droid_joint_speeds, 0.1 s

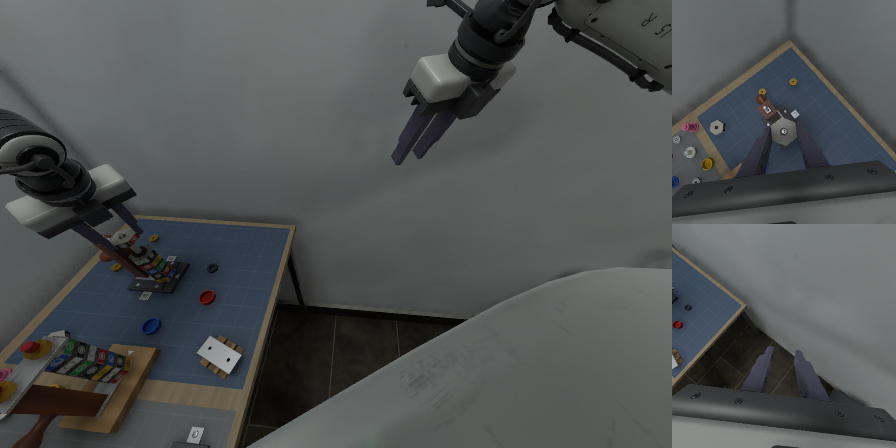R joints 116 73 -86 121 -85 96 49, 428 -320 1135, 37 0 -93, 0 -100 0, 39. L joints 111 32 -121 84 -91 69 81, 611 254 984, 32 18 -93, 50 -87 0, 43. Torso joints 392. Base. Head -25 48. Camera 141 -33 1359, 61 -28 -74, -42 -91 0

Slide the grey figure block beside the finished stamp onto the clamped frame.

[0.00, -0.01, 0.00, 0.00, 0.00, 0.00, 0.00, 0.70, -0.14, -0.01, -0.04, -0.01, -0.11, -0.12, 0.07, 0.74, 0.000, 0.000, 0.000, 0.00, 0.00, 0.00]
